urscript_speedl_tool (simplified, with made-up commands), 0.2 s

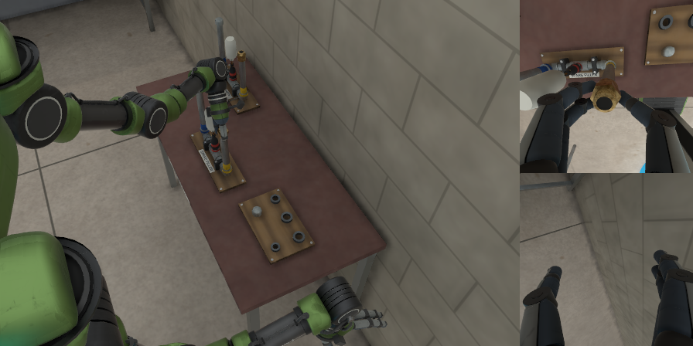R 213 1122 407, 54 83 14, 79 -56 24, 126, tips 0 -75 146, 12 74 147, -12 74 147. L -147 1133 1098, -2 100 7, 28 7 -96, 23, tips 0 22 145, 12 -22 147, -12 -15 145. Base. Camera 2129, -1 78 63, 100 1 0

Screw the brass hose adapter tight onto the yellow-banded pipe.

right: speedl(in_tool([0.000, 0.000, 0.000, 0.00, 0.00, 0.00]), a=5)
right: rq_move(0)
right: set_thumb([0.000, 0.000, 0.000])
right: set_index([0.000, 0.000, 0.000])
right: set_middle([0.000, 0.000, 0.000])
left: speedl(in_tool([-0.002, -0.002, 0.001, 0.00, 0.00, 0.00]), a=5)
left: rq_move(237)
left: set_thumb([0.000, 0.000, 0.000])
left: set_index([0.000, 0.006, -0.004])
left: set_middle([0.000, -0.006, 0.007])
set_base([0.000, 0.000, 0.00])
